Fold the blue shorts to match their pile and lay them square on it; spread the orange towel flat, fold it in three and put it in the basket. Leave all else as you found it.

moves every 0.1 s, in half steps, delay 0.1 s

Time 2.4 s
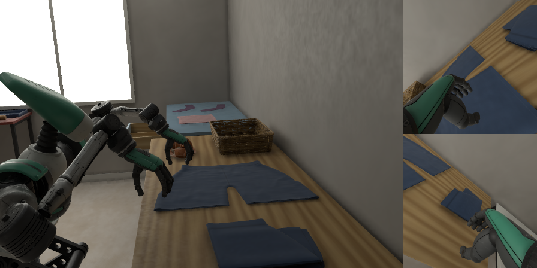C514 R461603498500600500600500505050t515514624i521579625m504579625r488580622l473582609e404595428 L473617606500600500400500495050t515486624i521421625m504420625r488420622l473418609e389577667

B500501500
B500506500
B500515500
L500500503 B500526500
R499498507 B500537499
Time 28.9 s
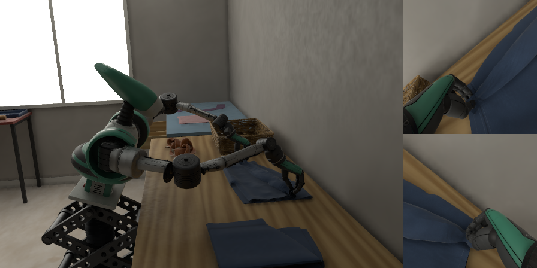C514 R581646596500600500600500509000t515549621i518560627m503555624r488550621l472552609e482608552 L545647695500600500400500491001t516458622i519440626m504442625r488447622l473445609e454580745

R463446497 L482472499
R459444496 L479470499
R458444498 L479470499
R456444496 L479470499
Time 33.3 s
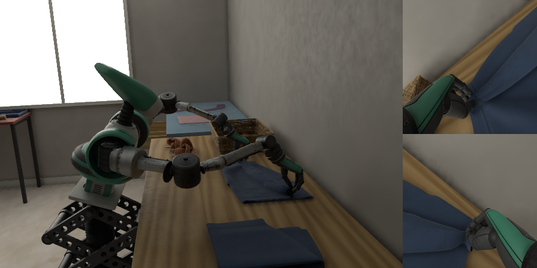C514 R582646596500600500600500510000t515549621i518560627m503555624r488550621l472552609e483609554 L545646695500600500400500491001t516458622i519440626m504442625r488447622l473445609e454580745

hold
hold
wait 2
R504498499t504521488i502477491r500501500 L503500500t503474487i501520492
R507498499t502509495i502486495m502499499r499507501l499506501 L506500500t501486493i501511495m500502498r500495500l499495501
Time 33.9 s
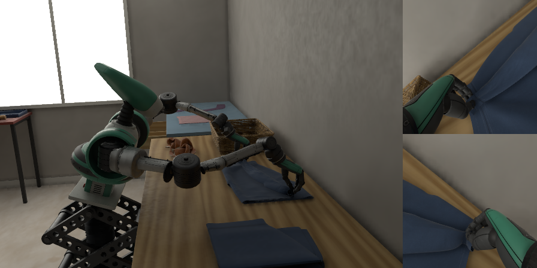C514 R582646596500600500600500509000t515549621i518560627m503555624r488550621l472552609e483609554 L545647695500600500400500491001t516458622i519440626m504442625r488447622l473445609e454580745

R508500500t500488501i503502498m501510500r500514501l498515501 L508500500t499506500i501497499m500492500r500490500l499487501
R509500503t499474503i502513499m501516500r500517500l500519500 Lt498520502i501488500m500487501r500487500l500486500
R507500501t498471504i501513499m500517501l501512499 L506498500t498523502i501487500m500487500r500485500
R506498503t499481502m500509501r500509500l501508499 L506498500m500492500r500491500l501492499
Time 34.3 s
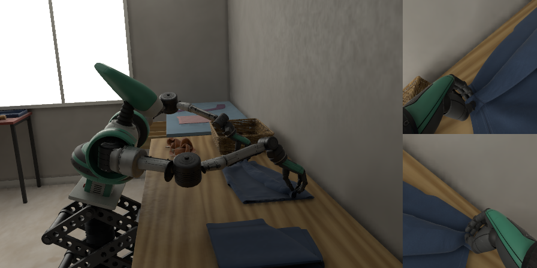C514 R584646596500600500600500509020t515532623i521568626m504567625r487566622l471569610e484608557 L547647695500600500400500491022t515469624i521433625m504432625r488435622l472432610e455580744

R506500500t500494501i500502500r500506500l501505500 L508500500t500506500i500497500m500498500r500494500l500494500
R507500501 L507500501
R507500501t500501500 L507500501t500499500i500501500l500498500
R506498500 L506500500
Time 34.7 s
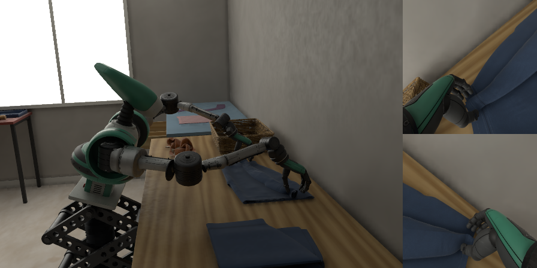C514 R585646596500600500600500510037t515521625i521573625m504573625r487573622l472575610e485608558 L548647696500600500400500491038t515480624i521427625m504428625r487427622l472426610e456580744

R506498500 L506500500
R506500500 L506500500
R504500501
hold
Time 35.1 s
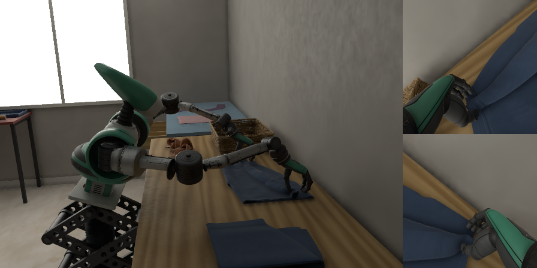C514 R587647596500600500600500510036t515521624i521572625m504573625r487573622l473575610e485608560 L550647696500600500400500491037t515479624i521428625m504428625r487427622l472425609e457580743

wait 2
L500498500
hold
R503500500500502497500 L503498500
R506500500 L506500500500500497500
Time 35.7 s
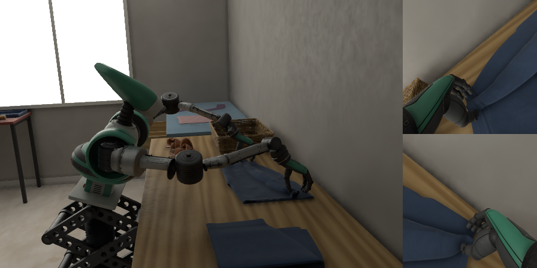C514 R587647596500600500600500509036t515521624i521572625m504573625r487573622l473575610e485608560 L550647696500600500400500491037t515479624i521428625m504428625r487427622l472425609e457580743

R509502503500500494500 L510500501501500493500
R513504504500500492500 L511502503501498490500
R516504504500500489500 L514500503500498489500
R517502503501500490500 L516500501500500492500
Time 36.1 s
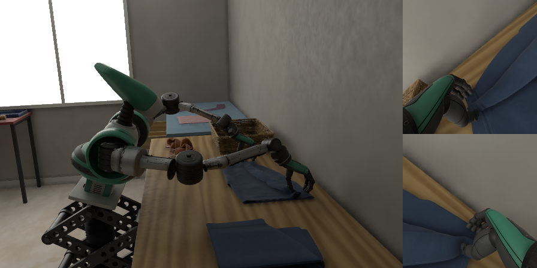C514 R590647597506600500599494509036t515521624i521572625m504573625r487573622l473575610e485608561 L553647696506600500401506491037t515479624i521428625m504428625r487427622l472425609e457581742

R517500503501500490500 L518500501500500492500e506510500
R517498503500500492500 L520500500500500492500t500499501
R517500503500500492500 L520500503500500492500
R518496504500500492500 L520496503501500490500
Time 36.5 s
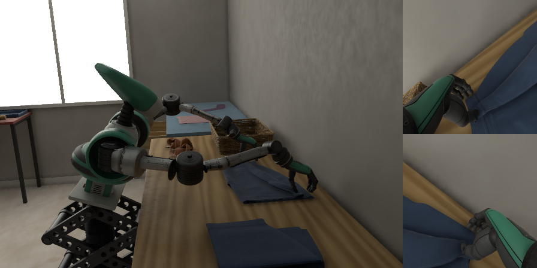C514 R594647597512599501599488509036t515521624i521572625m504573625r487573622l473575610e486609562 L557647696512599500401512491037t515479625i521428625m504428625r487427622l472425609e458582742

R517498503500500492500 L518498501501500490500
R518498501500500492500 L520498500500500492500
R517498500500500492500 L518498498499500493500
R516498501501500493500 L517498500501500493500t501499499
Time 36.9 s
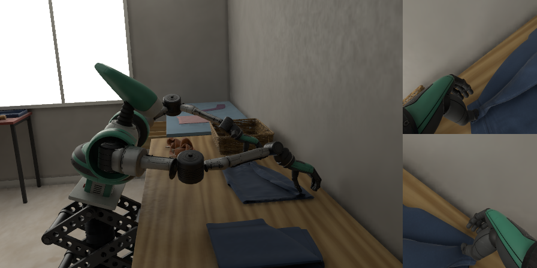C514 R597647598517599501598483509036t515521624i521572625m504573625r487573622l473575610e486609564 L561647696517599501402517491036t515479625i521428625m504428625r487427622l472425609e459583741

R511496500500500494500 L511498500500500494500
R507498501 L508498500501500496500
R504498501500500497500 L506498500500500497500t500501500
hold
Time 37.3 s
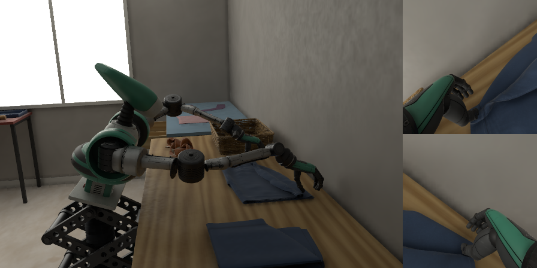C514 R600647598520598501598480509036t515521624i521572625m504573625r487573622l473575610e487609567 L563647696520598501403520491035t515477624i521428625m504428625r487427622l472425609e461583740

Lt500502500
hold
R497496500 L500496500
R496486501 L501488496t500501501
R493474504500500497500 L501476490500500497500
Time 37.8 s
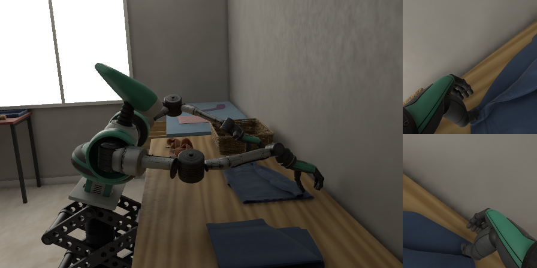C514 R600646598521598501597479509036t515521624i521572625m504573625r487573622l473575610e486609566 L564646696521598501403521491036t515479624i521428625m504428625r487427622l472425609e461583740

R487462507500500494500 L501466482500500494500
R477458509500500494500 L503462475500500494500
R468468516 L498472465t500499500
R458484520 L494484458500500497500
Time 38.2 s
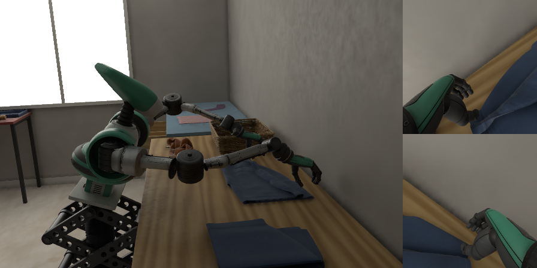C514 R597640599524597501597476508036t515521624i521572625m504573625r487573622l473575610e486608561 L564641693523597501403523491037t515479625i521428625m504428625r487427622l472425609e461581739

R445496524 L485494449
R435498526e478518454 L480496444
R430498529500498500500 L476496442
R428498530 L473496445e511498486
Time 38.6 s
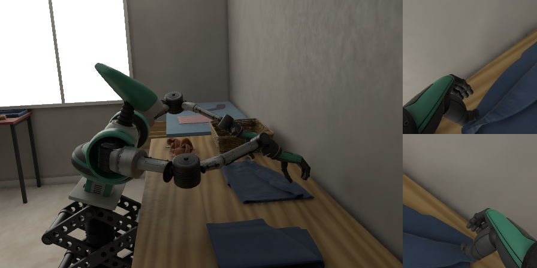C514 R585638604524597501597476509036t515521624i521572625m504573625r487573622l473575610e481610550 L561638682524597501403524491036t515479625i521428625m504428625r487427622l472425609e464578735

R437498527 L473498451
R445502524501500501500 L478502456
R461516517 L484514465
R473532513 L488528475
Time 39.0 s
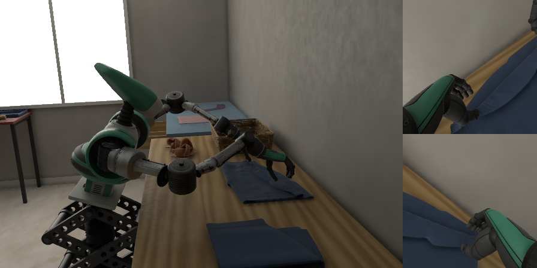C514 R574638609525597501596475509036t515521624i521572625m504573625r487573622l473575610e479611546 L557638673524597501403524491036t515479625i521428625m504428625r487427622l472425609e465578733

R485538510 L493534485
R490532507 L497530492
R494518503 L497518494
hold
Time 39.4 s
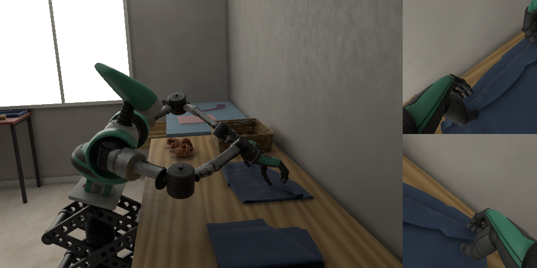C514 R569645611524597501597476509036t515521624i521572625m504573625r487573622l473575610e478615544 L555645669524597501403524491036t515479625i521428625m504428625r487427622l472425609e468580730

hold
hold
R499500501500500497500 L499500501500500497500
R499502501500500494500 L499502501500500494500
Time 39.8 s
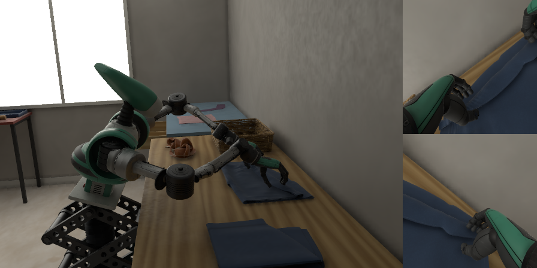C514 R569645611525597501596475509036t515521624i521572625m504573625r487573622l473575610e478615544 L555645668525597501404525491036t515479625i521428625m504428625r487427622l472425609e468580731

R501506501500500492500 L499506501501500490500
R504506501501500487500 L499506501501500487500
R506508500501500484500 L499508501501498484500
R506506500501500484500 L500506503501498484500
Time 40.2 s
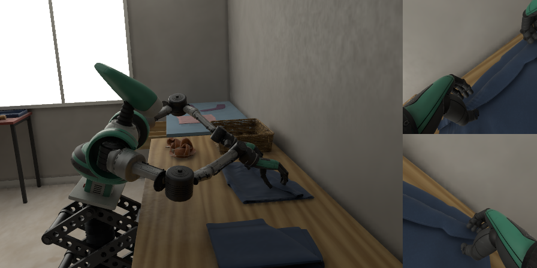C514 R570647612533594502594467509036t515521624i521572625m504573625r487573622l473575610e477617543 L555646669533594502406533491036t515479625i521428625m504428625r487427622l472425609e468581731

R510504501500500489500 L501504501501500487500
R513502504500500492500 L506500500
R518500504 L510500501500500497500
R524500501 L516500501
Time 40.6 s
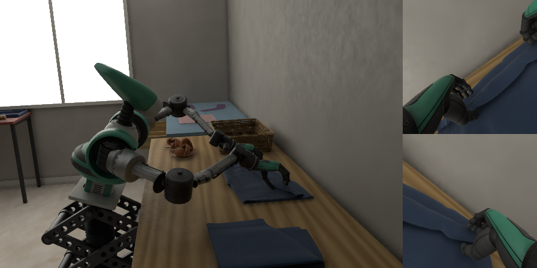C514 R573647612539592502592461509036t515521624i521572625m504573625r487573622l473575610e477618544 L557647669538592502408538491036t515479625i521428625m504428625r487427622l472425609e468583731

R530498501 L521500501
R531498503 L525500500
R533498501 L527498501
R531498503 L528498503
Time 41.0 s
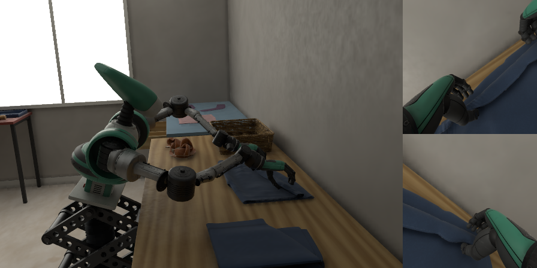C514 R580647612539592502592461508036t515521624i521572625m504573625r487573622l473575610e479617548 L562647669538592502408538491036t515479625i521428625m504428625r487427622l472425609e470583729

R531498503 L527498501
R530498504 L524498501
R530500501 L524498501e507516496
R527500501 L523498503e506522500
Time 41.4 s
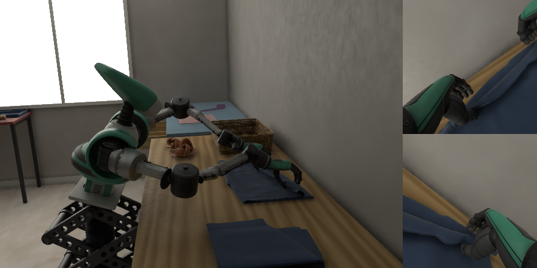C514 R586647613539592502592461509036t515521624i521572625m504573625r487573622l473575610e481617552 L566647670538592502408538491036t515479625i521428625m504428625r487427622l472425609e471583727

R527498501 L523500503e507524499
R528496503 L521498501e507522496
R528498503 L523498500e506532500
R527496501 L524496501e506534500
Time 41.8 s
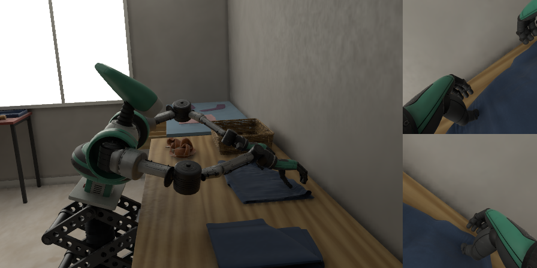C514 R591647613539592502592461508036t515521624i521572625m504573625r487573622l473575610e483616557 L571647670538592502408538491036t515479625i521428625m504428625r487427622l472425609e472588727

R524500501 L520500503e506538500
R524496501 L518498501e503536500
R518496501 L514498503e501524499
R513498501 L509498503e500516500
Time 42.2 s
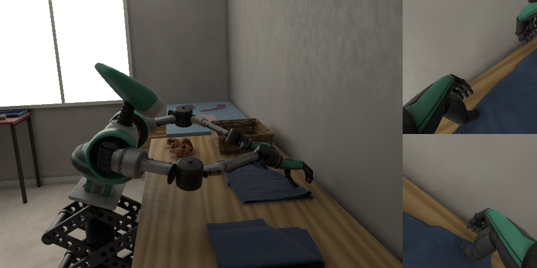C514 R597647614539592502592461508037t515521624i521572625m504573625r487573622l473575610e485614562 L576647670538592502408539491036t515479625i521428625m504428625r487427622l472425609e474595727

hold
hold
R500498500
hold
hold
